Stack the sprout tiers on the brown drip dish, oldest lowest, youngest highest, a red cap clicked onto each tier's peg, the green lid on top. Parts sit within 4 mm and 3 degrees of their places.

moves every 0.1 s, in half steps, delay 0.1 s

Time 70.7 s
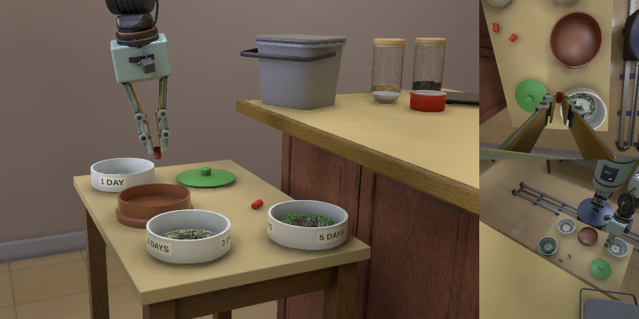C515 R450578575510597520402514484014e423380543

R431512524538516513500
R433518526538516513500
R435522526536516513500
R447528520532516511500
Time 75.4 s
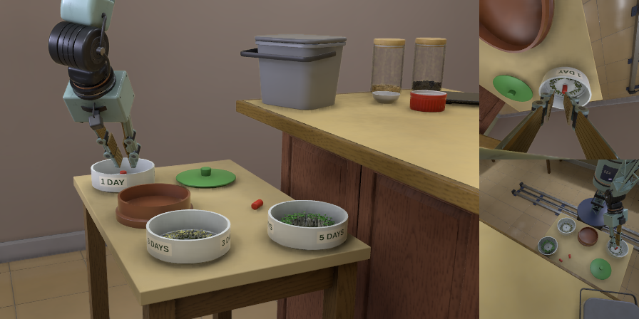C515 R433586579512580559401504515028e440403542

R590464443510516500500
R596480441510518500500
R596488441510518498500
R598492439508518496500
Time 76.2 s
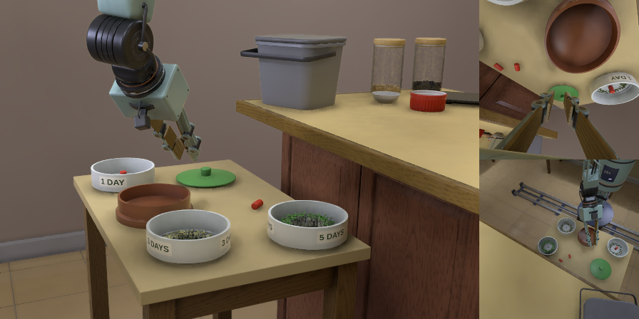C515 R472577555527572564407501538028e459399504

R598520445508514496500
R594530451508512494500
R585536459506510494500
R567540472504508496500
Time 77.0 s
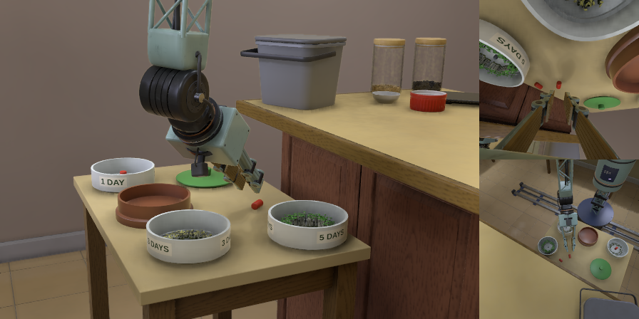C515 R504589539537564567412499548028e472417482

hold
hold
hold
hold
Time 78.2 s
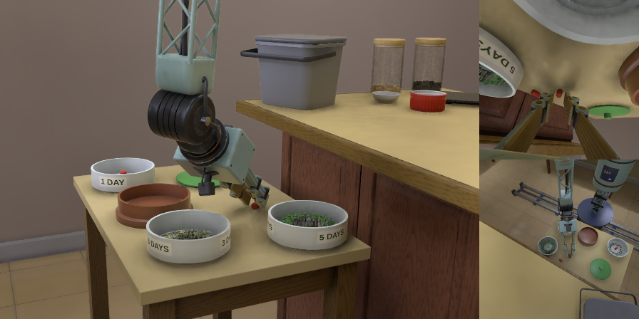C515 R507599543538564567413500549028e474427486

hold
R500502500
hold
hold
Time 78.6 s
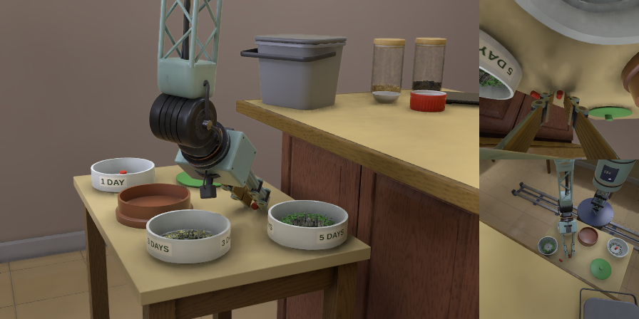C515 R507601544538564567413500549028e475428487

R500500500500500500472
hold
hold
hold
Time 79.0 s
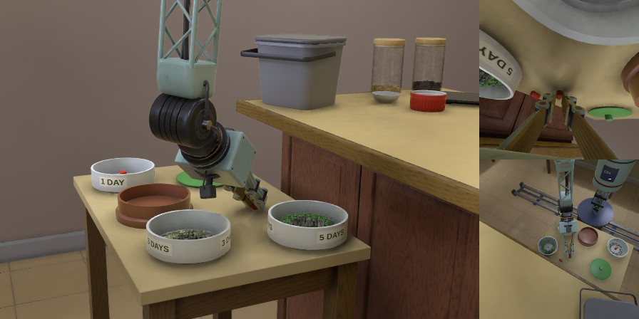C515 R507601544538564567413500549015e475428487

hold
hold
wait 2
R500496500
R500492500498502502500
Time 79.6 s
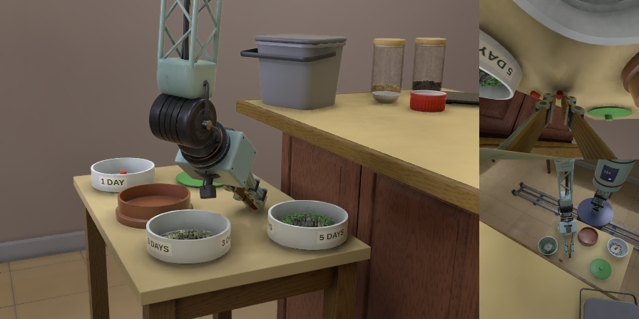C515 R507601544538564567413500549014e475428487

R500486498494508504500
R500484498488514508500
R498482500482520511500
R498482500480524513500
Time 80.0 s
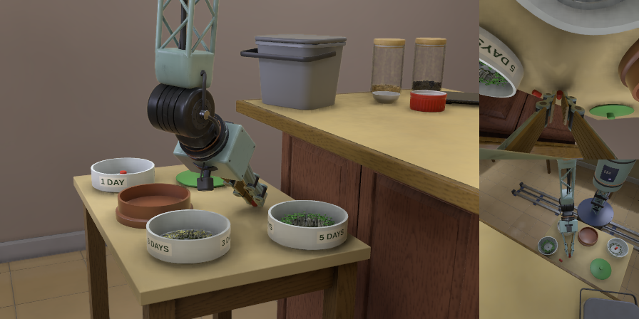C515 R507598543539567563415500553014e473423490

R496482496478528515500
R496482494478532515500
R494482496479534517500
R492484496481536517500
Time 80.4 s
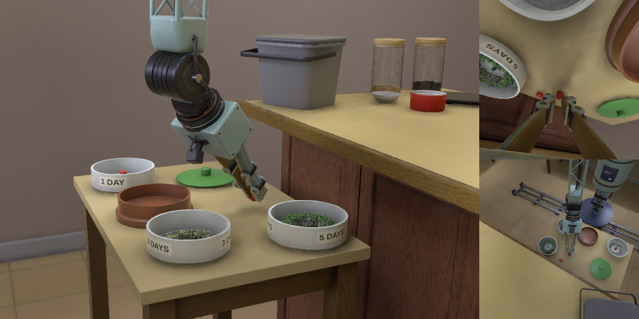C515 R507594542542578546427499568014e465410501

R492486494483536518500
R492486492485536518500
R490486492489534518500
R490488492491536518500
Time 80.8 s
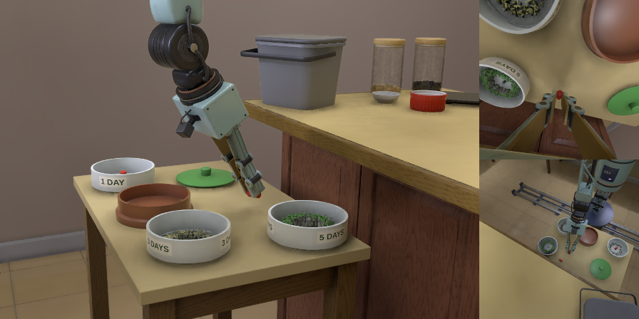C515 R505591541540587527446498584014e457400511

R490490492493536518500
R490492492495536518500
R490492492499536518500
R490492492501534518500
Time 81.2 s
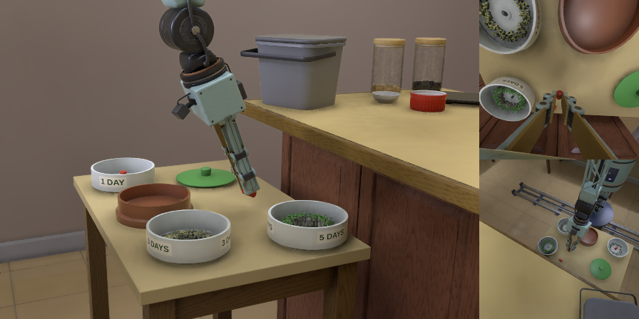C515 R503589539534593514470496595014e452395516

R490496492503534518500
R490496492505534518500
R488498490505534520500
R490498490507532518500
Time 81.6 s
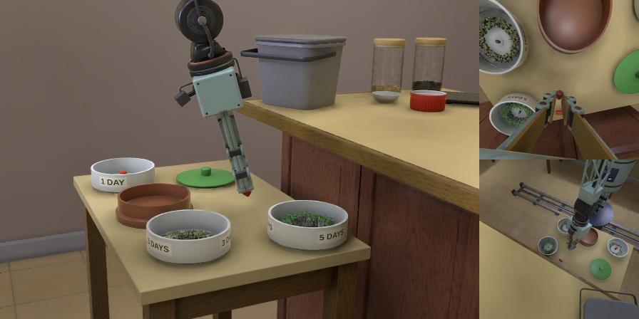C515 R501588537525596509497491600014e451393515

R492498492507532518500
R492500492509532518500
R494500494511530518500
R494500494511530518500
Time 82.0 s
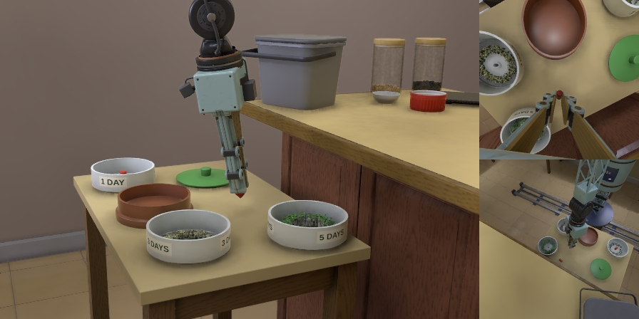C515 R498588535514599510522487597014e452392512

R492502494511532520500
R492504492513532520500
R492504494515530518500
R494504494515530518500
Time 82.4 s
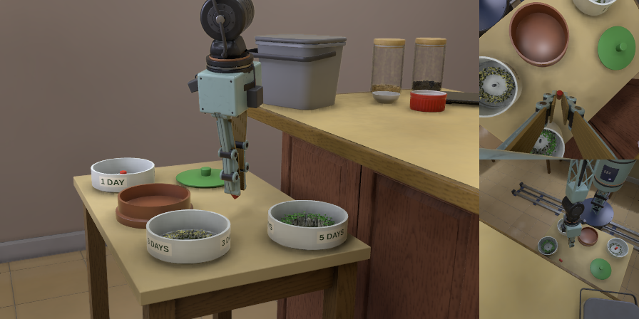C515 R497588533503599515546485587014e456394506

R494504494515530518500
R494506494515530520500
R494506494515532520500
R494508494517532521500
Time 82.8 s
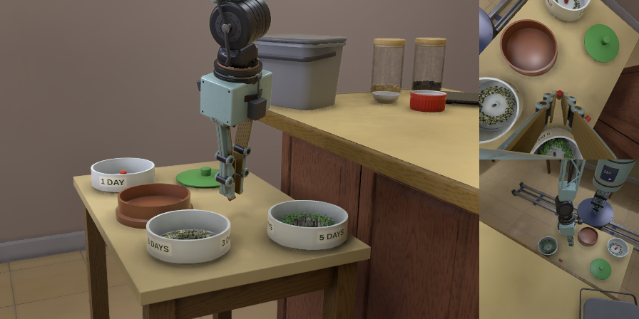C515 R495589532495596526567484573014e460397498

R494510494517530519500
R498508496518530517500
R498508498517530519500
R496510496519530519500
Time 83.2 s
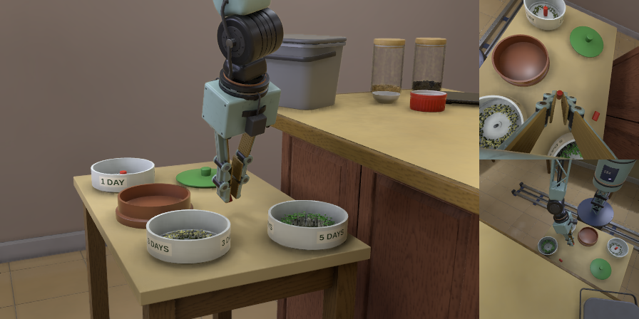C515 R494591531489592538584488553014e465402489

R498510496519530519500
R500510498520530517500
R498512500518526517500
R498516500518526517500
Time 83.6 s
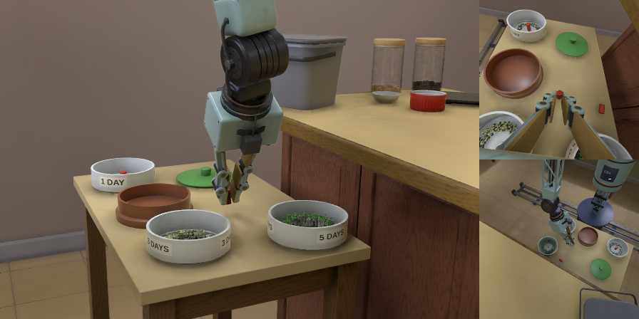C515 R494593531487584552595495532014e470409481

R500518498514520512500
R500522498512514508500
R500522500506508504500
R498520500502504502500
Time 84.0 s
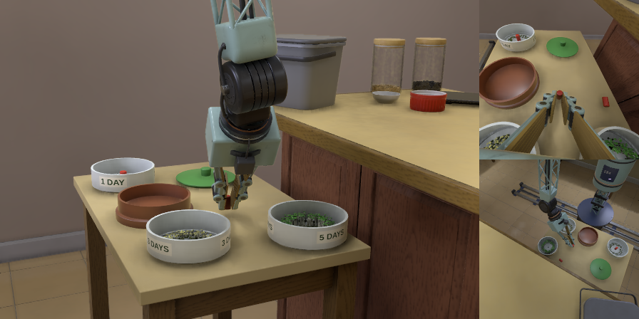C515 R494597531488578562598501518014e474417474

R498514500500502500500
R500508500500500500510
R500504500500500500509
hold
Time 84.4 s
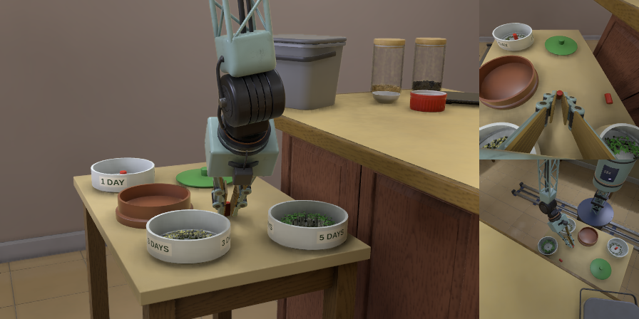C515 R493600531488577563599502516015e475421474

hold
hold
hold
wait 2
R498498502494500498500
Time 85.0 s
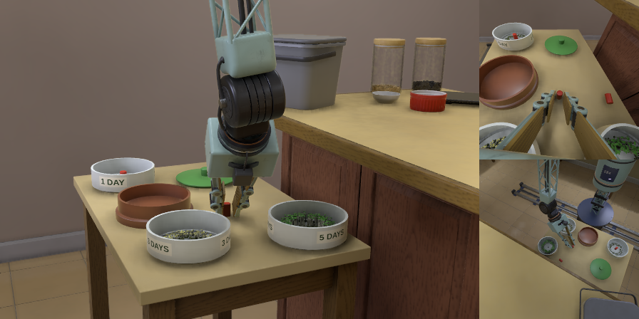C515 R493600531488577563599502516023e475421474

R498496506488500496500
R498494512480500495500
R498494514474500493500
R498494512476500493500
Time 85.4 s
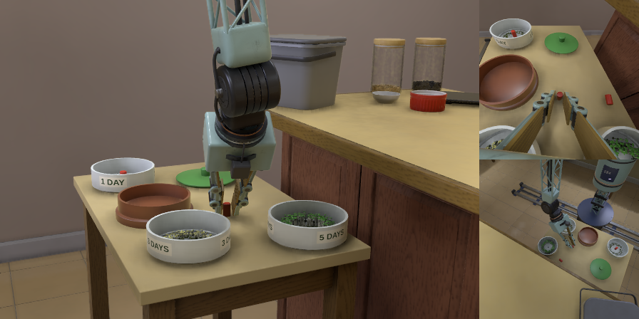C515 R493599532490581558599501515023e473416479

R498494508482500495500
R500498504490500500500
R500500502
R500500500498498500500
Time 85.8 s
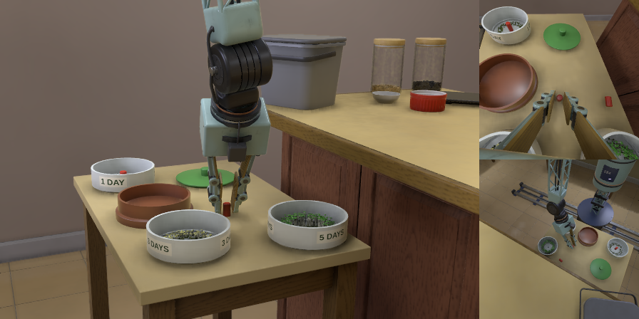C515 R493598534493588547599500515023e469410487

R500500500498500500477
R500500500500500500500
R500500500
hold
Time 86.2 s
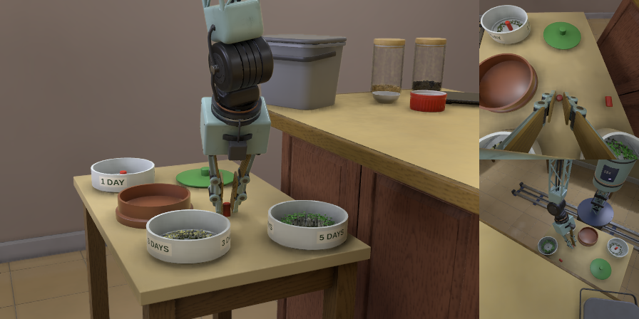C515 R493598534493588546599500516016e468410488

hold
hold
hold
hold
R500494500
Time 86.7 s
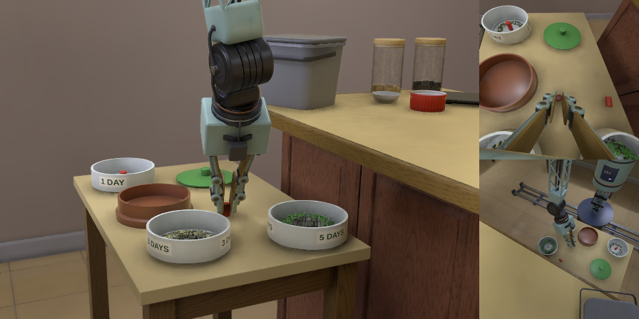C515 R493598534492588546599500516014e469410488

R498488498500500498500
R496476490500502498500
R493464480500504498500
R485450462502506500500
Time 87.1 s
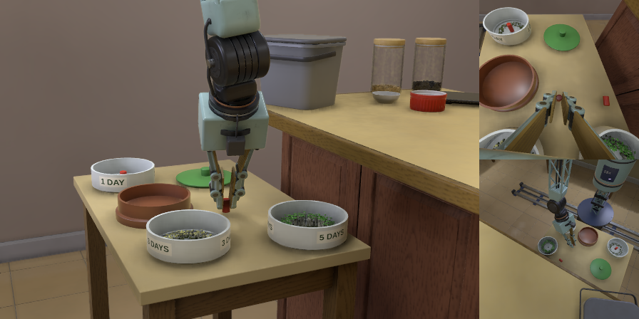C515 R492595533494588547599499514014e468407487

R478444443502508500500
R470448425502512500500
R465454415502514502500
R463466407500514504500
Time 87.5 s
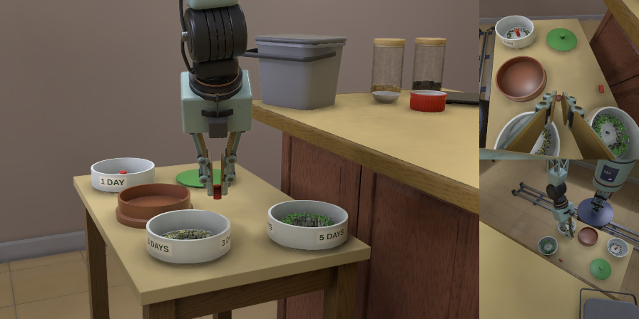C515 R487584519500588548600497506014e464395477

R461478403500516504500
R463496409498516504500
R466512419498514506500
R474524439498510506500
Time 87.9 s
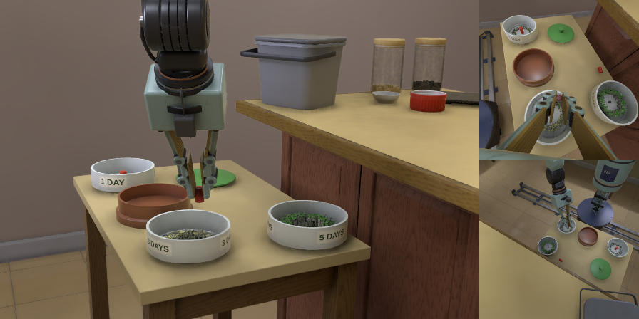C515 R480580500505587548600498494014e462388460

R481528457498506504500
R491524478
R496516490496502502500
hold
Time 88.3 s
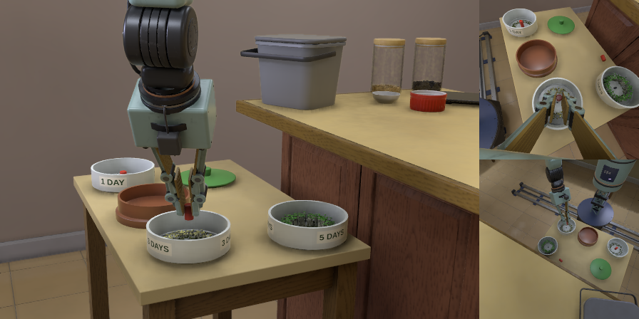C515 R476585492505588548599500490014e464392452

hold
hold
hold
hold
R500518500
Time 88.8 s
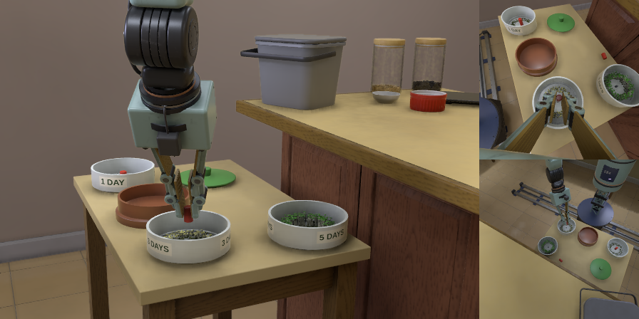C515 R476585492505588547599500489014e464392452

R500536500
R502548500
R500546500
R500538500
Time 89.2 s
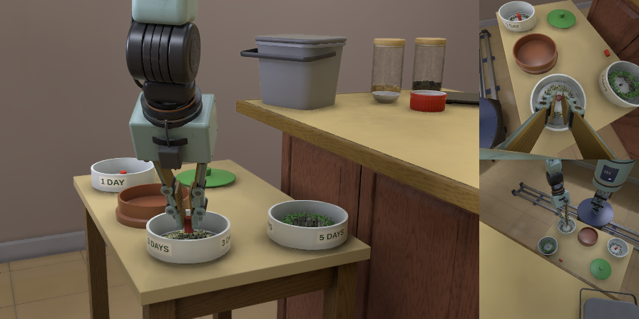C515 R476591492504588547599501489014e468399452

R502530502498500498500
R500522502496500500500
R500526504
R500530504494500500500
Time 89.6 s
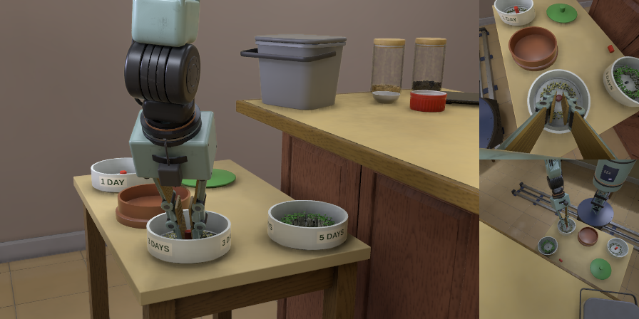C515 R476597492505588547599500489014e470404452

R500534504
hold
R502534506
hold
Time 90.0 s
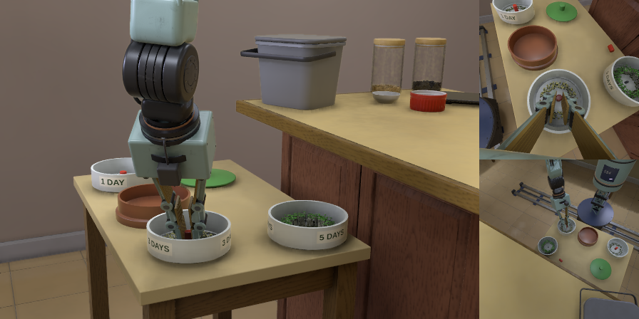C515 R476597492505589546599500489015e470404453

hold
R500520502498500502500
R500510500500500502500
R500500500
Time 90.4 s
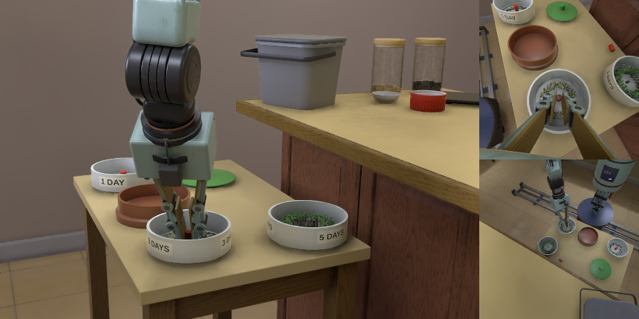C515 R476597492505589546599500490014e470405453

R500494500
R500492500
R500492500
R500496500502500500500
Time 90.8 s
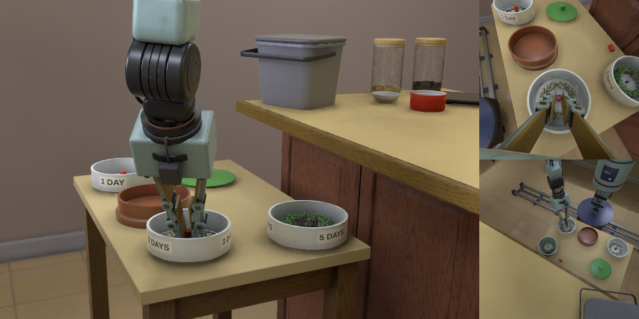C515 R476597492505589546599500489014e470404453

hold
hold
hold
R500506500
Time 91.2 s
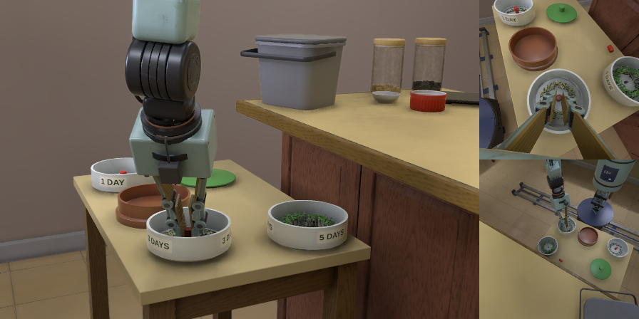C515 R476596492505588546599500489014e470403452

R500510500500500500510
R500508500500500500507
hold
hold
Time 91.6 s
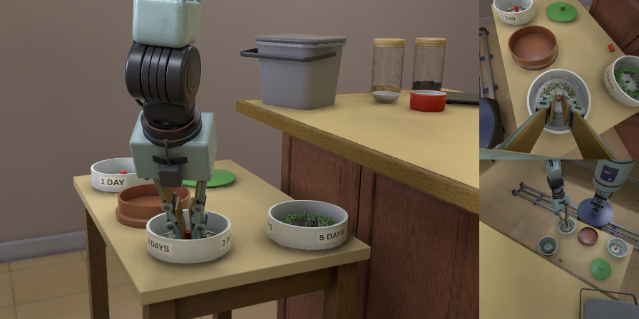C515 R476597492505588546599500489015e470405453

hold
hold
R500492500
R502480500500500498500
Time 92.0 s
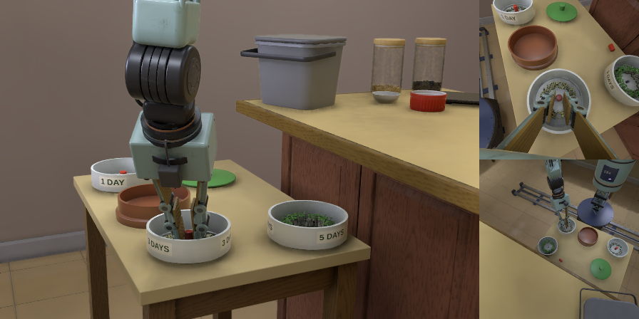C515 R476598492505588546599500489022e470405453

R506460504502500498500
R512444510506500498506
R527432521510498498500
R543430531512498496500
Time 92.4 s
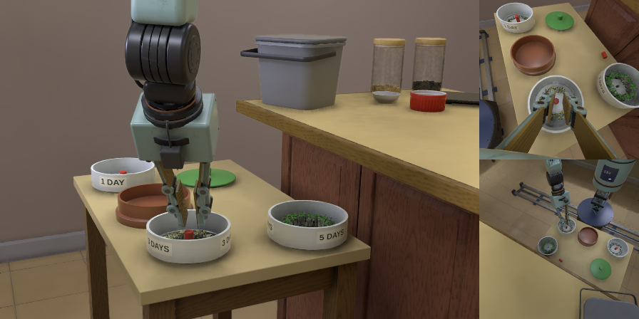C515 R478588493507587549599499489022e467398452

R561442548514494496500
R574456558514492496500
R586474565514490496500
R588486569514488496500
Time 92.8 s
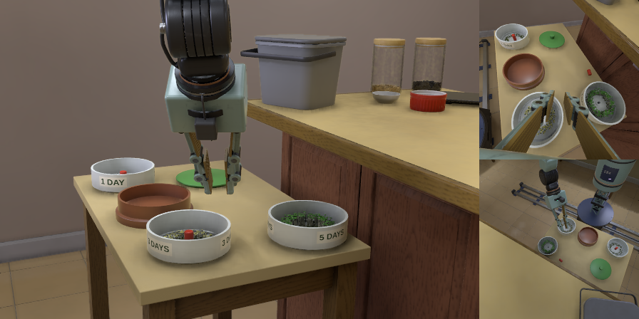C515 R492576504506583556600497493028e463391455

R590500569514488498500
R590512571512488498500
R586520571510488498500
R584528571508488498500
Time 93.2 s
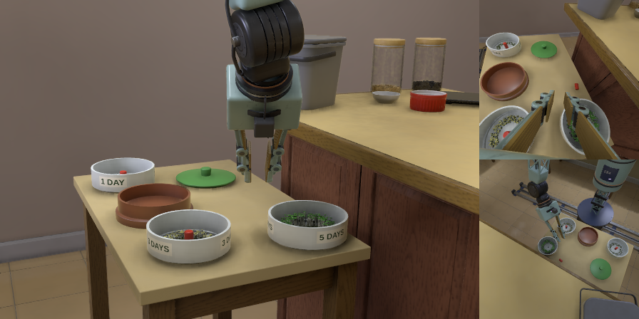C515 R510577518499579562600498504028e467399462

R578536566506488498500
R566542560504490498500
R551542548504492498500
R535538535502496498500
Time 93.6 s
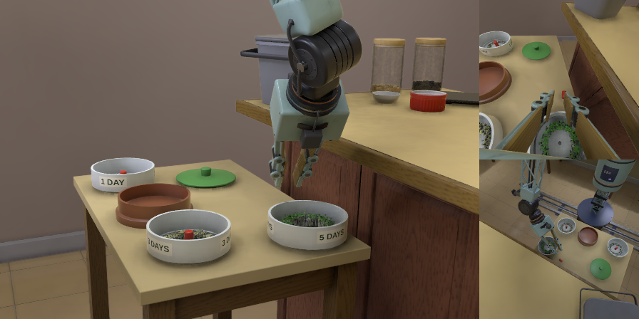C515 R525584531491577563599501514028e473415470

R519528521502498498500
R508516510
R502508504
hold
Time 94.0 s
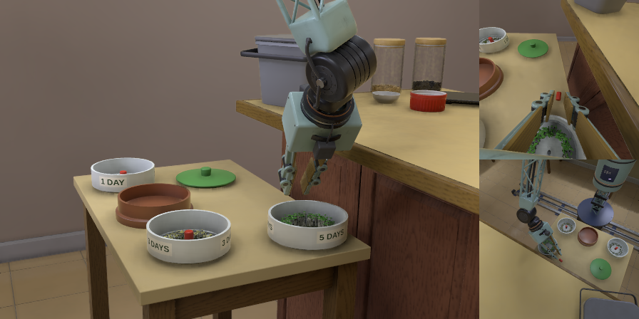C515 R529589535489577563599501517028e476424473

hold
hold
hold
R498512504
